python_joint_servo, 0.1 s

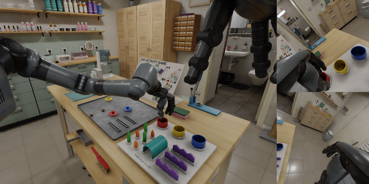R joints 89 67 -54 84 -102 85 -144, 649 -169 1264, 0 0 -100, 100 0 0, 96, tips 17 -13 122, 29 106 123, 6 107 125, -18 107 121. L joints 42 37 -40 96 18 -94 78, 677 196 983, 1 -1 -100, -83 -56 0, 29, tips 17 -24 124, 26 -69 125, 6 -69 125, -13 -40 67. Torso joints 700. Camera 493 -353 1319, 11 92 -38, 99 -12 -1
right.servo_j([1.560, 1.175, -0.945, 1.463, -1.788, 1.479, -2.516])
right.gripper.move(0.096)
right.move_thumb(0.017, -0.013, 0.122)
right.move_index(0.029, 0.106, 0.123)
right.move_middle(0.006, 0.107, 0.125)
right.move_ring(-0.018, 0.107, 0.121)
left.servo_j([0.736, 0.643, -0.701, 1.679, 0.318, -1.647, 1.357])
left.gripper.move(0.029)
left.move_thumb(0.017, -0.024, 0.124)
left.move_index(0.026, -0.069, 0.125)
left.move_middle(0.006, -0.069, 0.125)
left.move_ring(-0.013, -0.040, 0.067)
torso.move(0.700)

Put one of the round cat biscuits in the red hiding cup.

right.servo_j([1.561, 1.174, -0.946, 1.462, -1.789, 1.479, -2.516])
left.servo_j([0.625, 0.722, -0.650, 1.830, 0.312, -1.739, 1.438])
left.gripper.move(0.026)
left.move_thumb(0.017, -0.026, 0.123)
left.move_index(0.026, -0.068, 0.125)
left.move_middle(0.006, -0.068, 0.124)
left.move_ring(-0.013, -0.040, 0.066)
